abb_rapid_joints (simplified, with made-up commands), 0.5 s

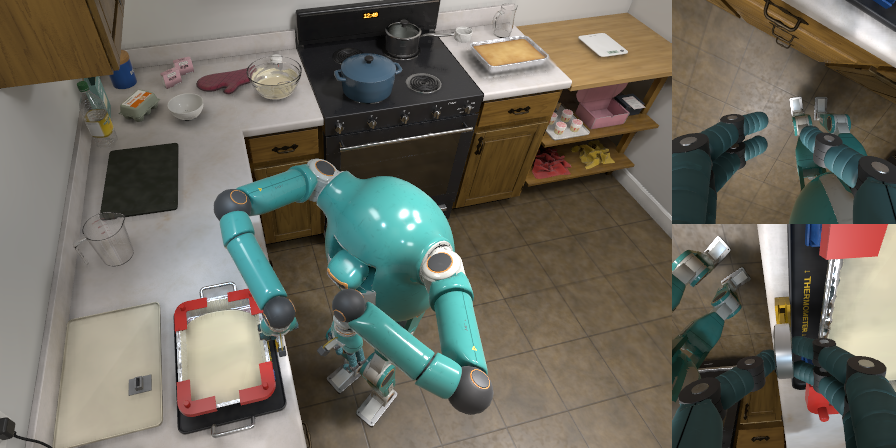R joints 123 29 -96 88 118 -93 108, 400 -16 1008, -14 -31 -94, 87 -50 4, 9, tips 0 -13 145, 12 13 147, -12 13 146. L joints 91 71 -50 130 -73 101 -14, 339 179 1056, 3 0 -100, -11 -99 0, 27, tips 0 22 146, 12 -21 146, -12 -21 147. Torso joints 467. Base. Camera 746 557 2187, -47 -47 -75, -72 70 0
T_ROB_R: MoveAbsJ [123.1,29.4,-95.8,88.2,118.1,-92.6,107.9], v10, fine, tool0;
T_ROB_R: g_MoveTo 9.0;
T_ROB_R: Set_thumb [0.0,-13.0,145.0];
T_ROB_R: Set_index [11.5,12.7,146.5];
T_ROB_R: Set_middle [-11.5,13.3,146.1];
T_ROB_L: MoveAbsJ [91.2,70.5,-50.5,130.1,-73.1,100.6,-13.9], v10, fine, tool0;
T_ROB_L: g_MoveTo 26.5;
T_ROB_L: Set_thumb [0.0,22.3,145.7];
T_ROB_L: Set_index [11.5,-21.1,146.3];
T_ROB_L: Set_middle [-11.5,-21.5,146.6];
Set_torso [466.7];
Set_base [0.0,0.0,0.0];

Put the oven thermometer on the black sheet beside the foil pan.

T_ROB_R: MoveAbsJ [122.7,29.2,-96.4,88.1,117.7,-91.8,107.7], v20, fine, tool0;
T_ROB_R: g_MoveTo 0.0;
T_ROB_R: Set_thumb [0.0,-1.0,139.7];
T_ROB_R: Set_index [11.5,2.6,142.8];
T_ROB_R: Set_middle [-11.5,4.0,142.6];
T_ROB_L: g_MoveTo 26.4;
T_ROB_L: Set_thumb [0.0,22.0,145.7];
T_ROB_L: Set_index [11.5,-20.8,146.2];
T_ROB_L: Set_middle [-11.5,-21.3,146.6];
Set_base [0.2,-0.1,0.0];
